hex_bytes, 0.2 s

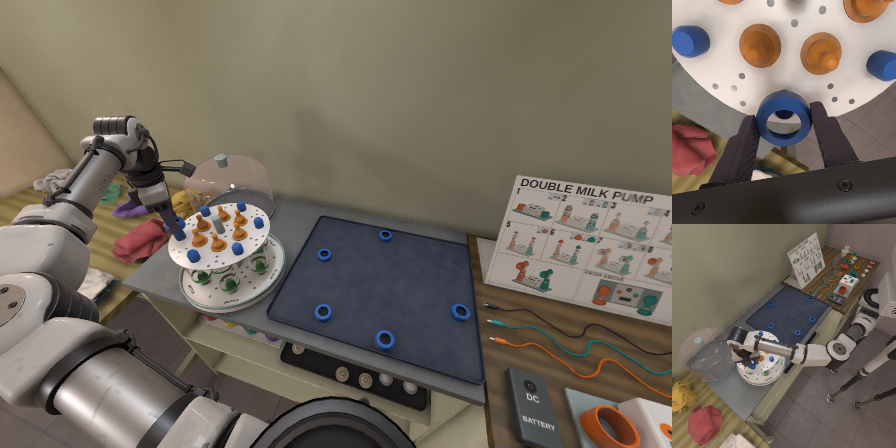R -411 410 471, 0 100 0, 55 0 -84, 46. Base. Camera 626, 0 66 75, 100 0 0

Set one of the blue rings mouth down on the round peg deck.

7F1807879800800800A31800800800
